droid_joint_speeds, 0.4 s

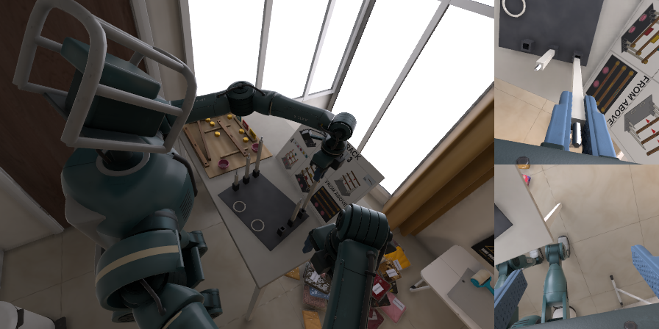R joints 107 66 -83 114 106 -109 50, 379 -300 328, -1 -2 -100, 1 -100 2, 110. L joints 102 -2 -97 48 -76 93 -19, 564 -12 264, -1 0 -100, 92 38 -1, 11. Torso joints 398. Base. Camera 129 -400 869, 27 61 -74, 94 -33 8

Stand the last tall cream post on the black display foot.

[0.00, 0.00, 0.00, 0.00, 0.00, 0.00, 0.00, 0.00, -0.03, 0.00, -0.01, 0.02, -0.02, -0.04, 0.01, 1.00, 0.000, 0.000, 0.000, 0.000]
